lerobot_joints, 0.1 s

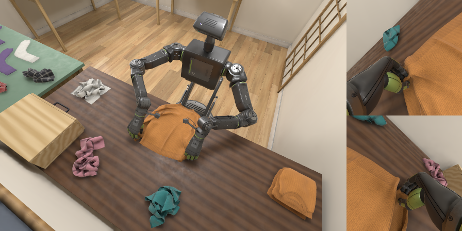R joints 89 28 -90 74 -119 65 -128, 652 -139 17, 0 0 -100, 100 0 0, 17, tips 15 28 125, 21 61 125, 4 59 125, -13 57 122, -28 60 109. L joints 72 37 -64 90 48 -78 47, 605 180 16, 0 0 -100, -100 1 0, 10, tips 15 -33 125, 21 -57 125, 4 -59 125, -13 -58 122, -28 -60 109. Torso joints 244. Base. Camera 955 217 886, -51 -23 -83, -48 88 5
{"right_j1.pos": 89.0, "right_j2.pos": 28.0, "right_j3.pos": -90.2, "right_j4.pos": 73.9, "right_j5.pos": -119.0, "right_j6.pos": 64.5, "right_j7.pos": -127.6, "right_grip.pos": 18, "right_thumb_x.pos": 14.6, "right_thumb_y.pos": 27.6, "right_thumb_z.pos": 124.7, "right_index_x.pos": 20.8, "right_index_y.pos": 61.2, "right_index_z.pos": 125.1, "right_middle_x.pos": 3.9, "right_middle_y.pos": 59.0, "right_middle_z.pos": 125.3, "right_ring_x.pos": -12.7, "right_ring_y.pos": 56.6, "right_ring_z.pos": 121.9, "right_little_x.pos": -27.8, "right_little_y.pos": 59.9, "right_little_z.pos": 109.3, "left_j1.pos": 71.5, "left_j2.pos": 36.8, "left_j3.pos": -64.4, "left_j4.pos": 89.8, "left_j5.pos": 47.7, "left_j6.pos": -78.1, "left_j7.pos": 46.8, "left_grip.pos": 11, "left_thumb_x.pos": 14.5, "left_thumb_y.pos": -32.6, "left_thumb_z.pos": 124.5, "left_index_x.pos": 20.9, "left_index_y.pos": -56.9, "left_index_z.pos": 125.0, "left_middle_x.pos": 3.9, "left_middle_y.pos": -58.7, "left_middle_z.pos": 125.2, "left_ring_x.pos": -12.8, "left_ring_y.pos": -58.1, "left_ring_z.pos": 121.6, "left_little_x.pos": -27.6, "left_little_y.pos": -59.9, "left_little_z.pos": 109.2, "t1.pos": 244.1, "forward.pos": 0.0, "left.pos": 0.0, "turn_left.pos": 0.0}

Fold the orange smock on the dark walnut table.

{"right_j1.pos": 88.8, "right_j2.pos": 28.1, "right_j3.pos": -90.3, "right_j4.pos": 73.9, "right_j5.pos": -119.4, "right_j6.pos": 64.2, "right_j7.pos": -127.4, "right_grip.pos": 8, "right_thumb_x.pos": 14.6, "right_thumb_y.pos": 34.1, "right_thumb_z.pos": 124.7, "right_index_x.pos": 20.8, "right_index_y.pos": 57.1, "right_index_z.pos": 125.1, "right_middle_x.pos": 3.9, "right_middle_y.pos": 54.0, "right_middle_z.pos": 125.3, "right_ring_x.pos": -12.7, "right_ring_y.pos": 50.6, "right_ring_z.pos": 121.9, "right_little_x.pos": -27.8, "right_little_y.pos": 54.9, "right_little_z.pos": 109.3, "left_j1.pos": 71.3, "left_j2.pos": 36.8, "left_j3.pos": -64.5, "left_j4.pos": 90.0, "left_j5.pos": 47.5, "left_j6.pos": -78.0, "left_j7.pos": 47.0, "left_grip.pos": 0, "left_thumb_x.pos": 15.1, "left_thumb_y.pos": -37.7, "left_thumb_z.pos": 124.3, "left_index_x.pos": 20.9, "left_index_y.pos": -52.4, "left_index_z.pos": 125.5, "left_middle_x.pos": 3.9, "left_middle_y.pos": -53.7, "left_middle_z.pos": 125.3, "left_ring_x.pos": -12.8, "left_ring_y.pos": -53.1, "left_ring_z.pos": 121.6, "left_little_x.pos": -27.5, "left_little_y.pos": -54.9, "left_little_z.pos": 109.2, "t1.pos": 243.9, "forward.pos": 0.0, "left.pos": -0.1, "turn_left.pos": 0.0}
